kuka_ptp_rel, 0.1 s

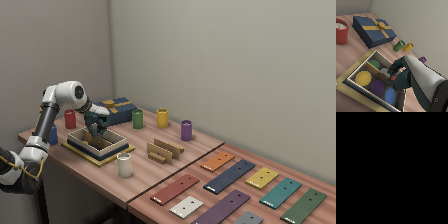R joints 33 7 100 -9 -90 21, 573 -315 66, 2 -2 -100, 90 -43 3, 13, tips 15 33 125, 24 61 125, 6 61 125, -10 39 64, -21 39 58. Torso joints 249. Base. Camera -662 -854 758, 89 20 -42, 22 -98 0

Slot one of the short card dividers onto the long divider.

PTP_REL {A1 0.46, A2 3.86, A3 0.49, A4 3.78, A5 -1.13, A6 0.79}
